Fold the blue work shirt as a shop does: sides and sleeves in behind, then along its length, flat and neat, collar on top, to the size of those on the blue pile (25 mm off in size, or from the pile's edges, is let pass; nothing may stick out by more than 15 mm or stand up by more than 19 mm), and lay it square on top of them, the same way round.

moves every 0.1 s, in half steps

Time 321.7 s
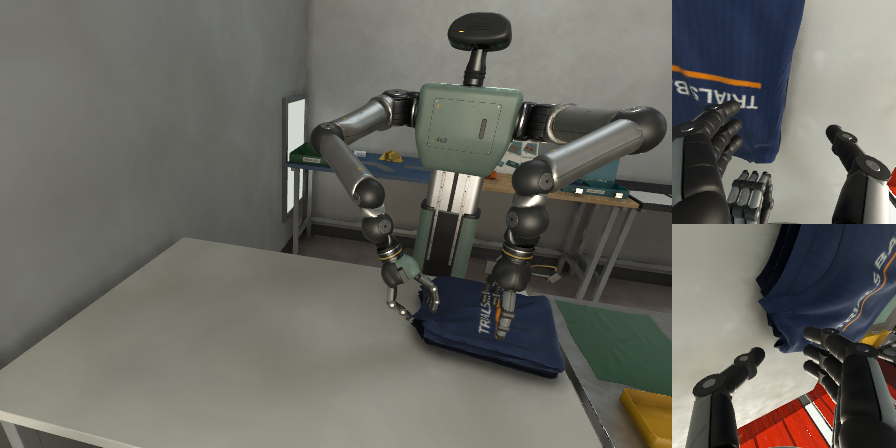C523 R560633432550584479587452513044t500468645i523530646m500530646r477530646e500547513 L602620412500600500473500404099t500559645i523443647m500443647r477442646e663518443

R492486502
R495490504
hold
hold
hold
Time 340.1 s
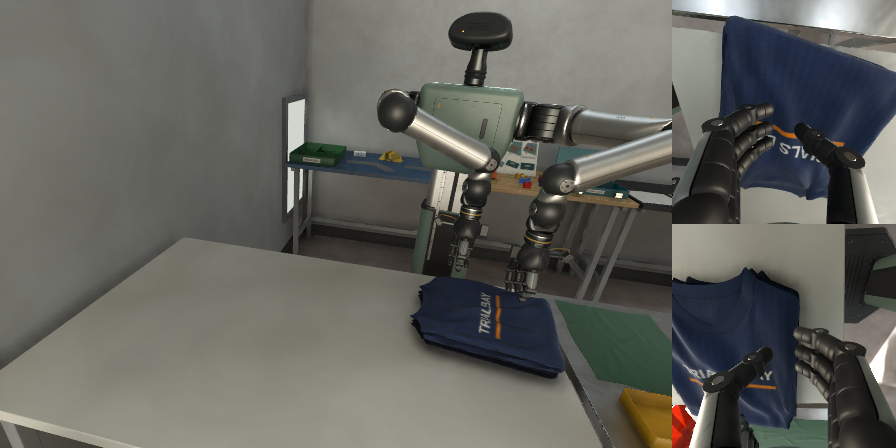C523 R603628484496599488533513594024t500478645i523520647m500520647r477520647e543522490 L632627447500600500483500401024t500521645i523479647m500480646r477480647e697522449

L452508484498486501500
L455508487500486500500
L461506488500488500500
L468504490498490501500
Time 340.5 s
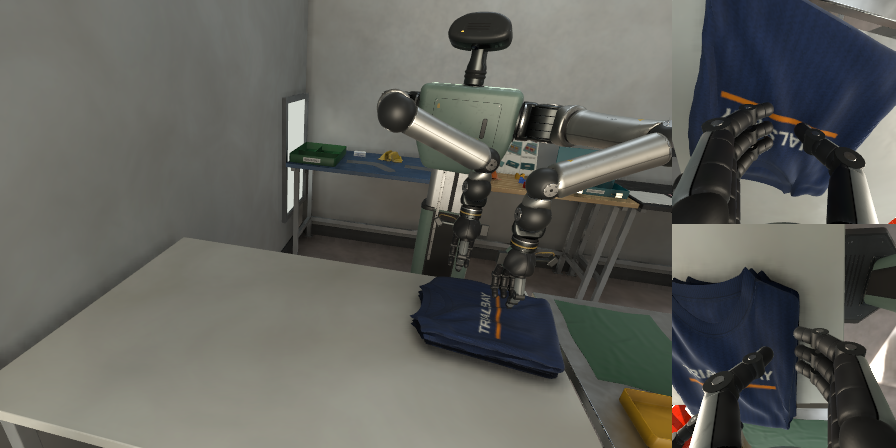C523 R603628484496599488533513594024t500478645i523520647m500520647r477520647e544522490 L623629444500600500494500400024t500521645i523479647m500480646r477480647e688523446

L478504496498494501500
L487502497500496500500
hold
hold
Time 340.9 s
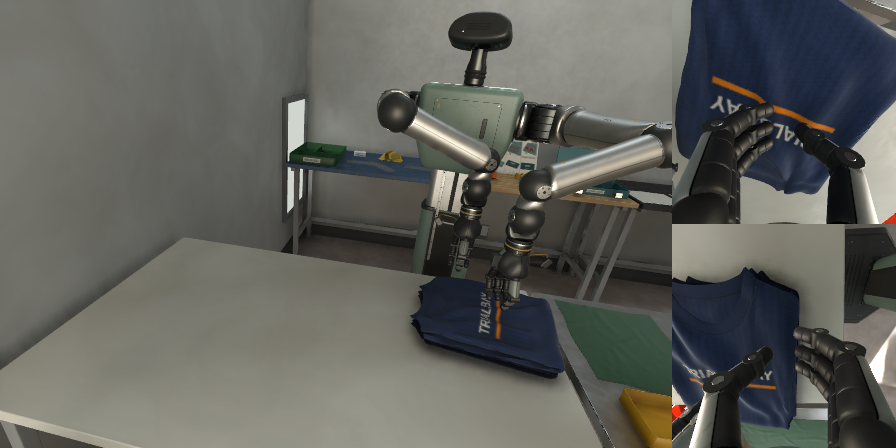C523 R603628484496599488533513594024t500478645i523520647m500520647r477520647e544522490 L619630442500600500497500400024t500521645i523479647m500480646r477480647e684524445

hold
L499500502
L496502501
L494506502500498500500
L490508501500496500500e489502497
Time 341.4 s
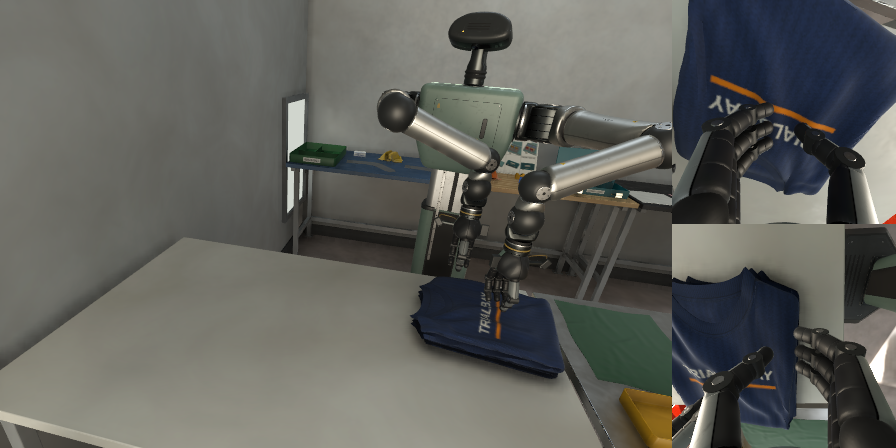C523 R603628484496599488533513594024t500478645i523520647m500520647r477520647e544522490 L619631442500600500498500400024t500521645i523479647m500480646r477480647e684525445

L488510501500494500500e484504496
L488512501500494500500e484506496
L490514501498494501500
L494516502498494501500
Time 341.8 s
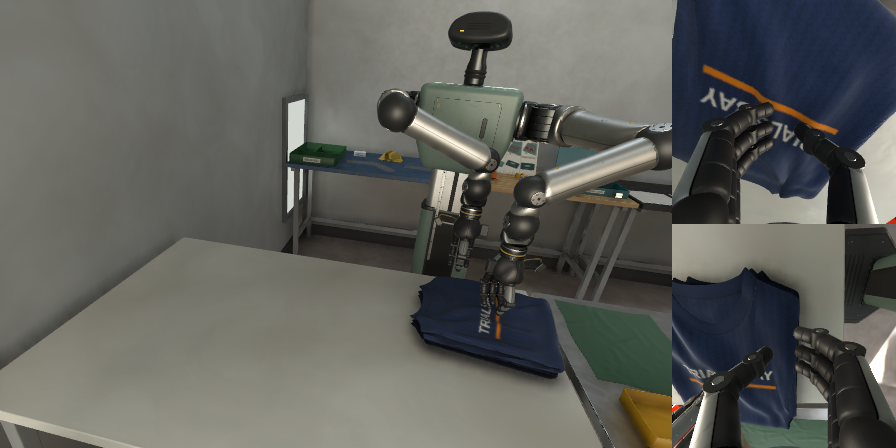C523 R603628484496599488533513594024t500478645i523520647m500520647r477520647e544522490 L616634442500600500502500400024t500521645i523479647m500480646r477480647e681526444

L495516504500496500500
L497516503
L499514502
L499514502
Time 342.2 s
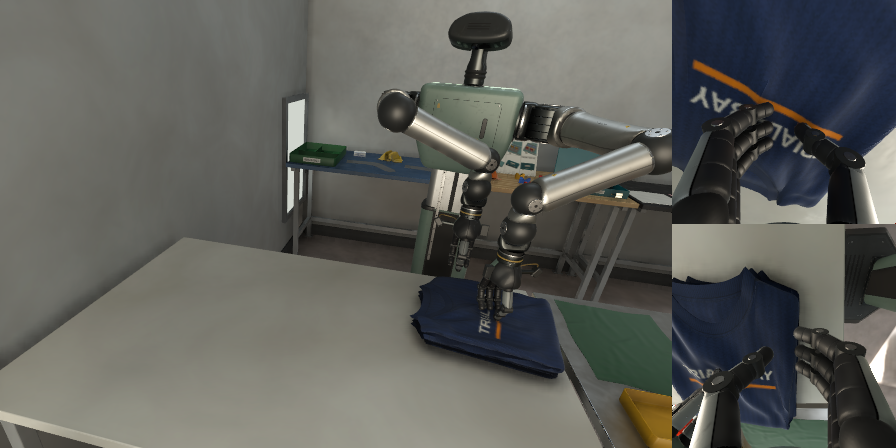C523 R603628484496599488533513594024t500478645i523520647m500520647r477520647e544522490 L616638442500600500504500400024t500521645i523479647m500480646r477480647e679528444

L499512502
L499510502
L499508502
L501506502
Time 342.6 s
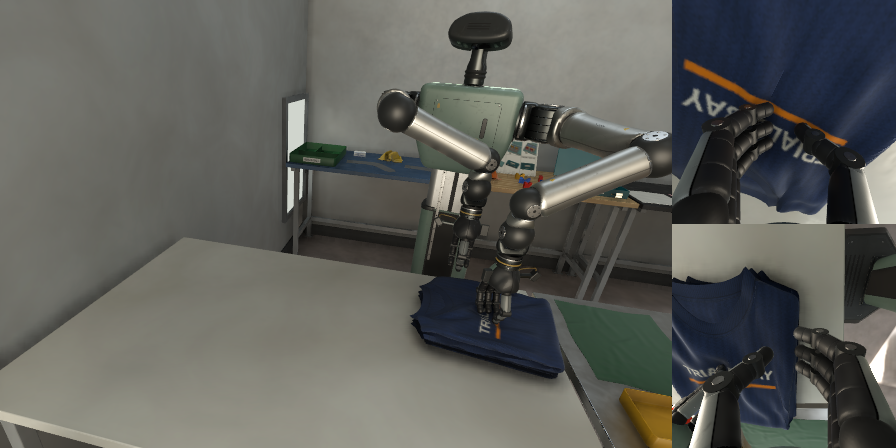C523 R603628484496599488533513594024t500478645i523520647m500520647r477520647e544522490 L616641442500600500504500400024t500521645i523479647m500480646r477480647e679530444

L501502504
L502502508t500501500
L502502508
L502500508r500499500
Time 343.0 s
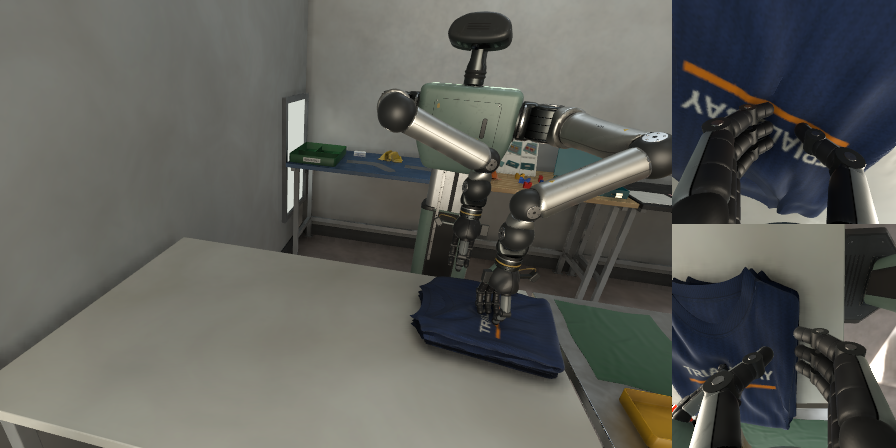C523 R603628484496599488533513594024t500478645i523520647m500520647r477520647e544522490 L616641442500600500504500400024t500522645i523479647m500480646r477481646e679530444

L502498508t500500501m500500501
L500494506i500501500
L499484504
L499478502
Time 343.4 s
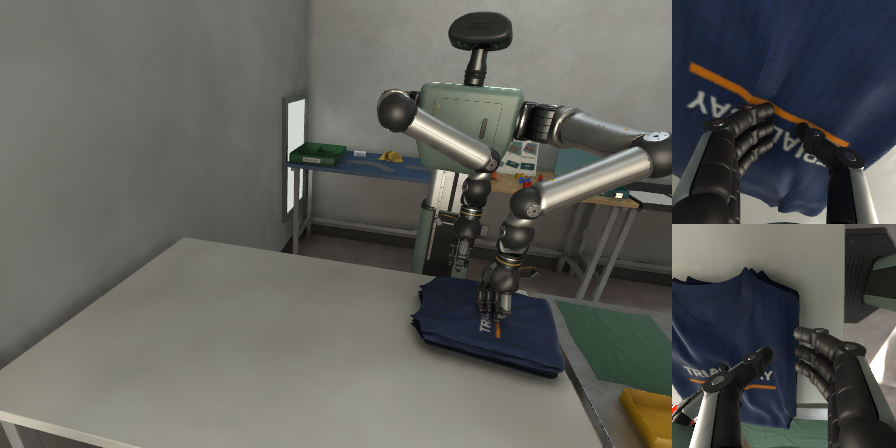C523 R603628484496599488533513594024t500478645i523520647m500520647r477520647e544522490 L616640443500600500504500400024t500522645i523480647m500480647r477480646e680530444

L499474502
L499472502
L500474500500504500500t500500499
L502478499500506500500
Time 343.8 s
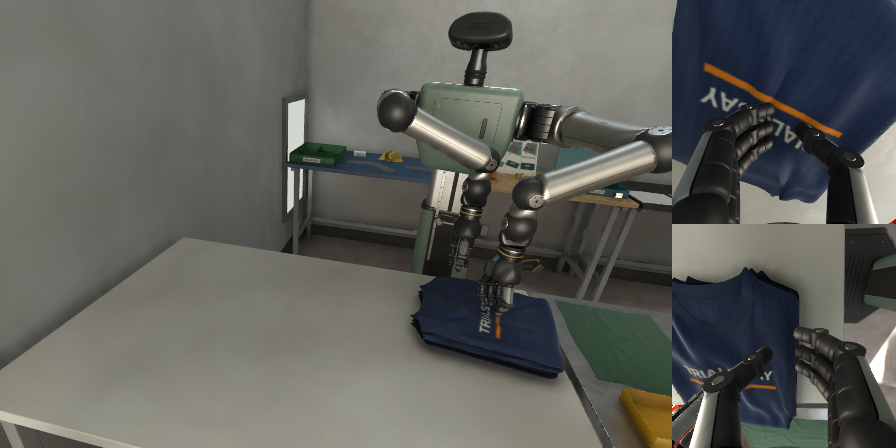C523 R603628484496599488533513594024t500478645i523520647m500520647r477520647e544522490 L617635443500600500503500400024t500522645i523480647m500480647r477480646e681527444

L508480498500508500500
L515480496500512500500
L523482494500512500500
L525482491499512498500
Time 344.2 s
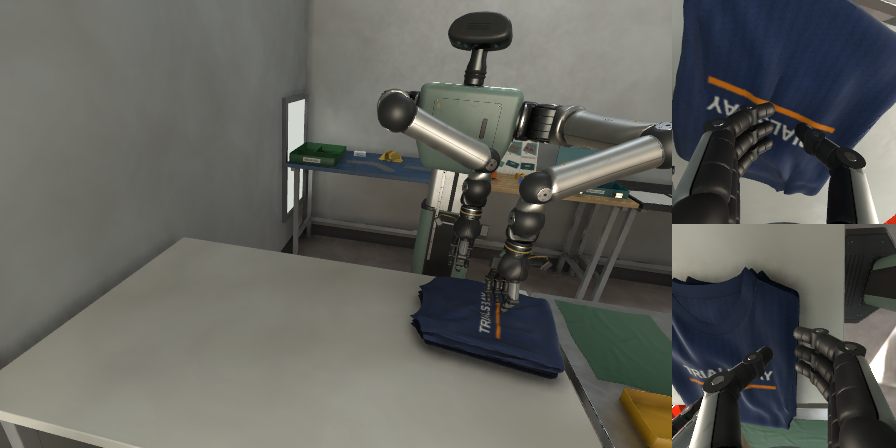C523 R603628484496599488533513594024t500478645i523520647m500520647r477520647e544522490 L620631442500600500495500400024t500522645i523480647m500480647r477480646e685524445

L523484492499510498500
L519488493500508500500
L514492496
L508494498498502501500
